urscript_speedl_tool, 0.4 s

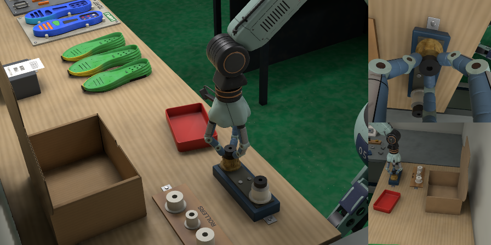R 59 787 999, 1 100 0, 99 -1 12, 24, tips 0 -21 146, 18 10 146, -17 9 146. Camera 876, -4 57 82, 100 7 0

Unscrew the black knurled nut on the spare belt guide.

speedl(in_tool([-0.001, -0.002, 0.002, 0.01, 0.00, 0.90]), a=5)
rq_move(196)
set_thumb([0.000, -0.026, 0.006])
set_index([0.024, 0.016, 0.008])
set_middle([-0.026, 0.013, 0.008])
